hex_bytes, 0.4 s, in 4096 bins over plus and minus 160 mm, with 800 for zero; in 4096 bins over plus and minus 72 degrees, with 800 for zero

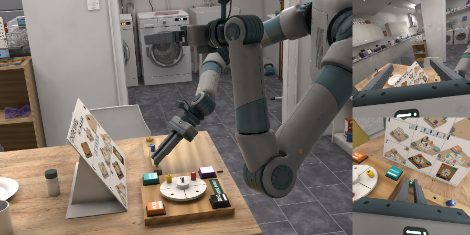R -111 667 1461, -70 63 -34, -44 0 90, 15. L -31 199 1199, -67 14 73, 74 11 66, 128. Base. Camera 738, -2 33 94, 100 6 0

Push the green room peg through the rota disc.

95960568C800800800FF9800800800800800800000800800800
